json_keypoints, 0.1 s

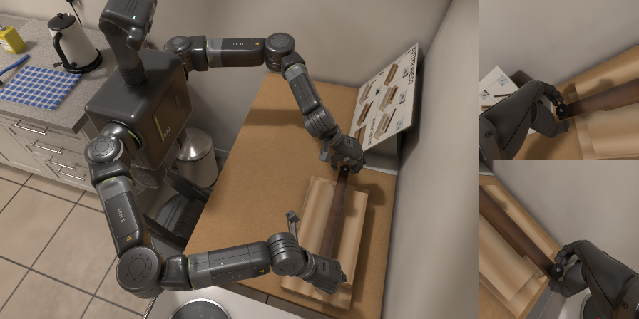R 620 -281 146, 0 0 -100, 97 25 0, 38, tips 16 20 124, 24 74 125, 6 74 125, -10 41 65, -21 39 59. L 622 78 148, 0 0 -100, -98 -21 0, 39, tips 15 -20 124, 24 -74 125, 7 -74 125, -10 -41 65, -21 -39 59. Base. Camera 561 -573 1045, -25 53 -81, 94 34 -6
{"right": {"points": [621.0, -281.4, 265.8, 592.2, -288.6, 145.9, 648.6, -274.3, 145.7], "thumb": [15.5, 20.5, 124.2], "index": [24.0, 73.5, 125.4], "middle": [6.2, 73.8, 124.9], "ring": [-10.2, 41.3, 64.8], "little": [-21.5, 38.6, 58.7]}, "left": {"points": [621.9, 77.6, 267.7, 593.2, 71.8, 147.6, 651.2, 84.0, 147.7], "thumb": [14.6, -19.6, 124.4], "index": [23.9, -73.9, 125.2], "middle": [6.6, -73.9, 125.2], "ring": [-9.8, -41.0, 65.4], "little": [-21.4, -39.3, 59.0]}, "base": [0.0, 0.0, 0.000]}

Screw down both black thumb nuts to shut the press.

{"right": {"points": [622.0, -282.2, 265.2, 597.4, -299.7, 145.4, 645.1, -265.1, 145.1], "thumb": [15.9, 21.0, 124.2], "index": [23.5, 73.8, 125.4], "middle": [6.2, 73.6, 124.8], "ring": [-10.3, 40.3, 65.4], "little": [-20.9, 38.8, 58.4]}, "left": {"points": [623.2, 76.9, 267.6, 598.7, 61.0, 147.5, 647.3, 94.1, 147.6], "thumb": [14.1, -19.8, 124.4], "index": [23.9, -73.2, 125.1], "middle": [6.6, -74.5, 125.2], "ring": [-9.8, -40.5, 66.0], "little": [-20.8, -39.3, 59.8]}}
